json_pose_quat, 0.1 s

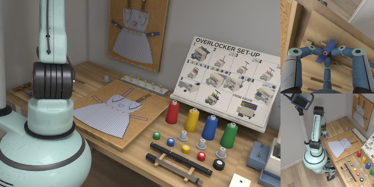R 193 268 -4, 0 -1 -100, 4 100 -1, 22, tips 0 -22 133, 17 10 133, -13 8 133. Base. Camera -525 -574 668, 78 40 -49, 50 -86 9
{"arm": {"position": [0.193, 0.268, -0.004], "rotation": [0.001, -0.019, -1.000, 0.004], "gripper": 0.022, "thumb": [0.000, -0.022, 0.133], "index": [0.017, 0.010, 0.133], "middle": [-0.013, 0.008, 0.133]}, "base": [0.000, 0.000, 0.000]}

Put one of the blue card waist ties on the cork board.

{"arm": {"position": [0.193, 0.268, -0.003], "gripper": 0.004, "thumb": [0.000, -0.017, 0.131], "index": [0.011, 0.007, 0.130], "middle": [-0.011, 0.006, 0.131]}}
